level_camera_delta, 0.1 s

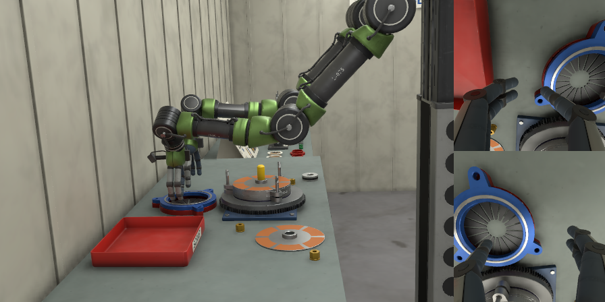R -143 440 1723, 0 100 3, 14 -3 99, 122, tips 0 -70 146, 12 69 147, -12 69 147. L -171 440 1523, -1 100 -3, 14 3 99, 36, tips 0 27 145, 12 -26 146, -12 -26 147. Base. Camera 519, -1 20 98, 100 6 0

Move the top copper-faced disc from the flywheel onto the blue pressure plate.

R501469499500502500483t500511499i500490499m500490499 L521470492501500500501t500500500i500500500m500499500 B500500500
